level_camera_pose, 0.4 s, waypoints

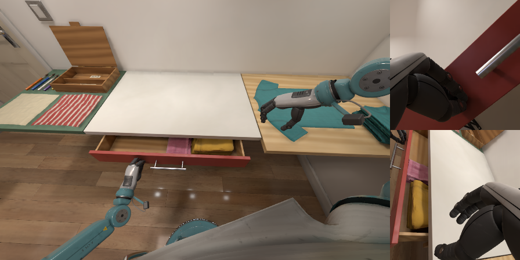R 270 335 293, 0 100 0, -81 0 59, 49, tips 15 15 124, 21 79 125, 4 79 126. L -255 593 264, 3 58 81, -3 81 -58, 0, tips 14 -39 123, 22 -48 124, 4 -46 123. Base. Head -17 52. Camera 620, 0 79 62, 100 0 0
R568584323500600500419500559049t500500500i500500500m500500500 L436648316503558581497581442000t500500500i500500500m500500500 B500500500 E500500

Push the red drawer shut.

R568584324500600500419500559050i500501500 L436648326503559581498581441000t500498499i501496501m499495503
